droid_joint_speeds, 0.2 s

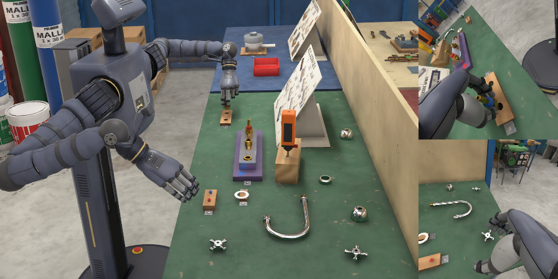R joints 127 113 -109 125 85 -65 48, 410 -424 173, 20 46 -86, 92 -40 0, 70, tips 15 4 125, 21 89 125, 4 89 125, -13 89 121, -27 90 109. L joints 116 109 -117 114 117 -80 -74, 308 419 57, 0 0 -100, -21 98 0, 17, tips 15 -31 124, 24 -63 125, 5 -64 125, -10 -41 57, -21 -40 51. Torso joints 657. Base. Camera 825 -1475 838, -27 86 -43, 96 28 -6

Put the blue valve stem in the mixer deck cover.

[0.00, 0.00, 0.00, 0.00, 0.00, 0.00, 0.00, 0.27, 0.000, 0.000, 0.000, 0.000, 0.000, 0.000, 0.000, 0.000, 0.000, 0.000, 0.000, 0.000, 0.000, 0.000, 0.000, 0.01, -0.06, 0.08, 0.02, 0.00, 0.09, 0.28, 0.98, 0.000, 0.000, 0.000, 0.000, 0.000, 0.000, 0.000, 0.000, 0.000, 0.002, -0.005, -0.003, 0.000, 0.000, 0.000, 0.000, 0.000, 0.000, 0.00]
